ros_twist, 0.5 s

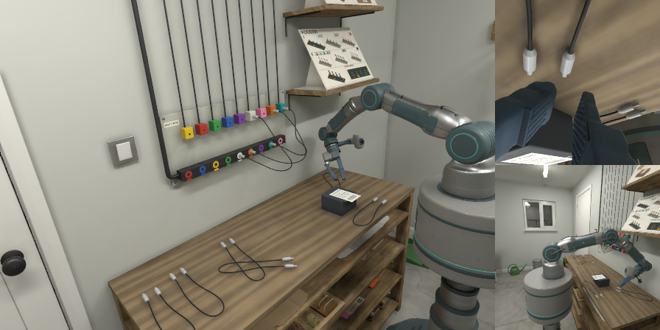R 567 -144 73, -52 34 -79, -78 -57 26, 21. Base. Camera -103 1182 716, 67 -66 -35, -72 -68 -9

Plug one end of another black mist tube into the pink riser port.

twist: {linear: {x: -0.010, y: 0.009, z: -0.091}, angular: {x: 0.34, y: 0.24, z: -0.08}}
gripper: {position: 0.021}
cmd_vel: {linear: {x: 0.000, y: 0.000}, angular: {z: 0.000}}
